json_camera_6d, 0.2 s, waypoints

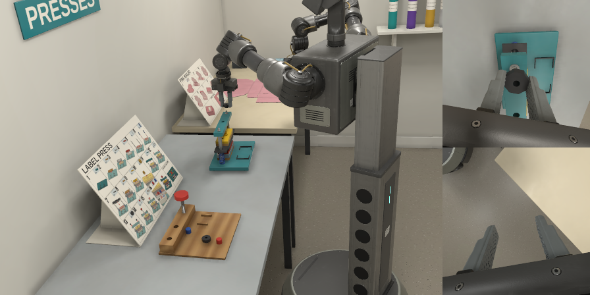R 406 -329 2411, 9 90 43, -70 -24 67, 52. L 24 -199 2182, 10 90 42, 90 10 -42, 28. Base. Camera 1759, -9 -90 -43
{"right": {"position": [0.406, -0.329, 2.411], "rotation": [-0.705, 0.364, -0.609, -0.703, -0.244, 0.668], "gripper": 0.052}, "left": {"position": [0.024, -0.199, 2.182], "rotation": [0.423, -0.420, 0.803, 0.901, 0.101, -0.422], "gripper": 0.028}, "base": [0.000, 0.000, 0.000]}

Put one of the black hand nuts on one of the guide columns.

{"right": {"position": [0.405, -0.329, 2.410], "rotation": [-0.705, 0.365, -0.608, -0.703, -0.244, 0.668], "gripper": 0.052}, "left": {"position": [0.022, -0.192, 2.184], "rotation": [0.423, -0.422, 0.802, 0.901, 0.104, -0.420], "gripper": 0.000}, "base": [0.000, 0.000, 0.000]}
